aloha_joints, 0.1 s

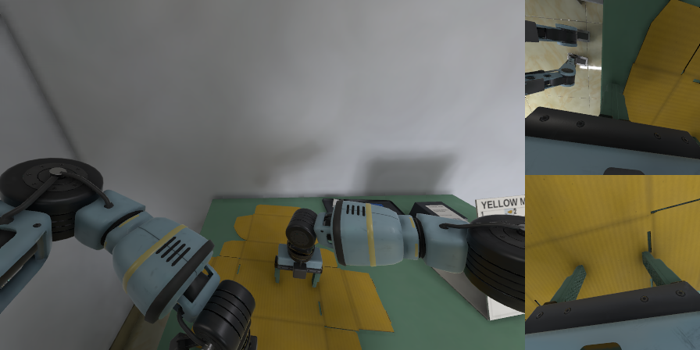R joints 114 16 -108 87 91 -72 71, 513 -53 15, 1 0 -100, -1 -100 0, 96. L joints 126 20 -123 129 -99 61 18, 318 80 12, 0 1 -100, 100 0 0, 0. Torso joints 430. Base. Camera 190 10 529, 88 10 -46, 11 -99 0
[2.194, 0.345, -2.139, 2.248, -1.733, 1.070, 0.313, 0.00, 1.992, 0.285, -1.881, 1.510, 1.582, -1.259, 1.235, 0.87, 0.430, 0.000, 0.000, 0.000]

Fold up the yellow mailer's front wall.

[2.196, 0.350, -2.141, 2.243, -1.731, 1.069, 0.303, 0.00, 1.977, 0.278, -1.890, 1.498, 1.570, -1.247, 1.235, 0.87, 0.429, 0.000, 0.000, 0.000]
